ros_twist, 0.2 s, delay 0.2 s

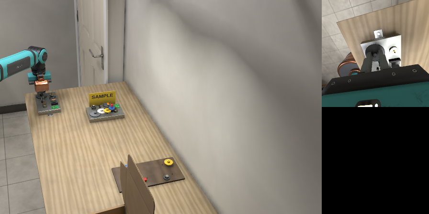R 655 420 43, 0 0 -100, 96 -30 0, 19. Base. Camera 54 -1130 988, 59 61 -53, 75 -65 8

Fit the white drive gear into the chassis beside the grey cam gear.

twist: {linear: {x: 0.000, y: -0.038, z: 0.103}, angular: {x: 0.00, y: 0.00, z: 0.00}}
gripper: {position: 0.019}
cmd_vel: {linear: {x: 0.000, y: 0.000}, angular: {z: 0.00}}
